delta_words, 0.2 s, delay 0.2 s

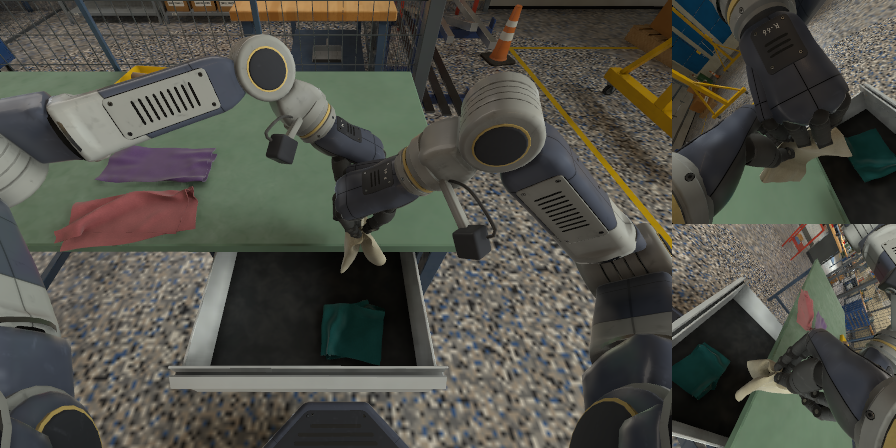R 37 364 274, 1 97 25, -100 1 0, 0, tips 14 37 125, 22 51 126, 4 51 126, -12 47 121, -27 49 109. L 37 364 340, 5 100 0, -100 5 0, 1, tips 15 -37 126, 22 -52 126, 4 -52 127, -12 -47 121, -27 -49 109. Base. Head 0 52. Camera 1370, 0 79 61, 100 0 0

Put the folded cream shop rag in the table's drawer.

R right 23 down 7 near 53 tipright 2t502515495i499492497m501495497r500500500l500500500 L right 23 down 6 near 52 tipright 2 close 1t501483495i498509497m500506498r500500500l500499500 B500500500
